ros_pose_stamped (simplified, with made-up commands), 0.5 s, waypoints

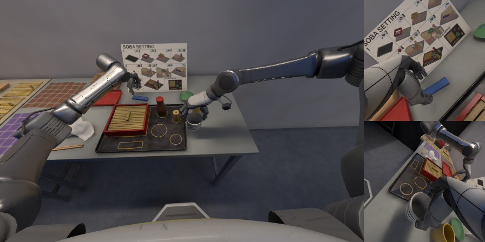R 527 -84 930, 3 -2 -100, 17 99 -1, 70, tips 11 7 134, 25 93 135, 7 93 135, -11 88 132. L 799 248 911, -1 0 -100, -97 26 1, 53, tips 13 -16 134, 25 -86 135, 6 -86 135, -11 -86 131. Base. Head -3 50. Camera 134 -4 1387, 64 -3 -77, -5 -100 0
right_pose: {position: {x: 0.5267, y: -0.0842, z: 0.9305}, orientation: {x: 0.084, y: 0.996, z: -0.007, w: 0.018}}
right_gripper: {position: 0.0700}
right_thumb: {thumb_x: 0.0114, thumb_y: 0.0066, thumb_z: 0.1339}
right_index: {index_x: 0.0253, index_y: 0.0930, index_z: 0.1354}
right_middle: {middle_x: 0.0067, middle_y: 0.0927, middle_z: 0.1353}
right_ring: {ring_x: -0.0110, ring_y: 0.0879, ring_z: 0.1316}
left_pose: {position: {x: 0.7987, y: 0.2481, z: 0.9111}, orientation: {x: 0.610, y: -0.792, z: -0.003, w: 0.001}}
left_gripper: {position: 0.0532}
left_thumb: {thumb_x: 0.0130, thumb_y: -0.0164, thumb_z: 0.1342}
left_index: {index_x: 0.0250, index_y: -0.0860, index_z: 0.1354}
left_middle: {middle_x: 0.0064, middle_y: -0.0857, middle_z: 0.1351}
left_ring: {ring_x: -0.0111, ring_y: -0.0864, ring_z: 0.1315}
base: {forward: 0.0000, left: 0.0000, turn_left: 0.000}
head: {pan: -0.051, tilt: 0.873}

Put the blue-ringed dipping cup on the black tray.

right_pose: {position: {x: 0.5217, y: 0.0607, z: 0.9315}, orientation: {x: 0.104, y: 0.994, z: -0.007, w: 0.018}}
right_gripper: {position: 0.0551}
right_thumb: {thumb_x: 0.0104, thumb_y: 0.0216, thumb_z: 0.1338}
right_index: {index_x: 0.0248, index_y: 0.0840, index_z: 0.1352}
right_middle: {middle_x: 0.0066, middle_y: 0.0875, middle_z: 0.1345}
right_ring: {ring_x: -0.0110, ring_y: 0.0877, ring_z: 0.1315}
left_pose: {position: {x: 0.7983, y: 0.2486, z: 0.9113}, orientation: {x: 0.610, y: -0.792, z: -0.003, w: 0.001}}
left_gripper: {position: 0.0529}
left_thumb: {thumb_x: 0.0128, thumb_y: -0.0162, thumb_z: 0.1343}
left_index: {index_x: 0.0247, index_y: -0.0853, index_z: 0.1354}
left_middle: {middle_x: 0.0065, middle_y: -0.0860, middle_z: 0.1350}
left_ring: {ring_x: -0.0111, ring_y: -0.0867, ring_z: 0.1314}
head: {pan: -0.050, tilt: 0.873}
